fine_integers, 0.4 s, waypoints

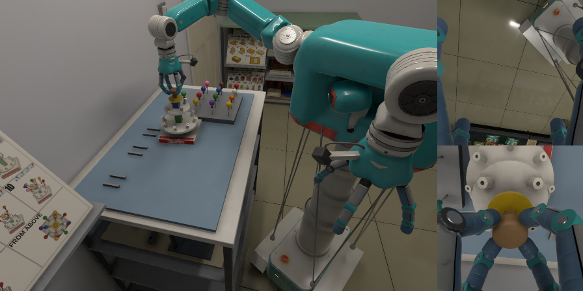R 330 -559 1060, 0 0 -100, 99 -11 0, 28, tips 0 -21 122, 20 0 122, 0 20 122, -20 0 123. L 429 129 1125, 0 0 -100, 0 -100 0, 126, tips 0 73 123, 73 0 123, 0 -73 123, -73 0 123. Base. Camera 771 155 1473, -52 -57 -64, -72 70 -4
32991,-55859,106016,-23402,-20917,20,2765,0,-2089,12227,2047,0,12242,0,2016,12243,-2013,0,12278,42909,12862,112489,31415,7,-8,12610,0,7268,12314,7280,0,12308,0,-7280,12308,-7279,0,12309,0,0,0

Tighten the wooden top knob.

32991,-55806,106022,-29142,-11629,27,865,0,812,10399,-1743,0,9344,0,-1796,9353,1874,0,9274,42931,12859,112483,31415,8,-16,12610,0,7274,12311,7282,0,12307,0,-7281,12308,-7281,0,12308,5,-1,0
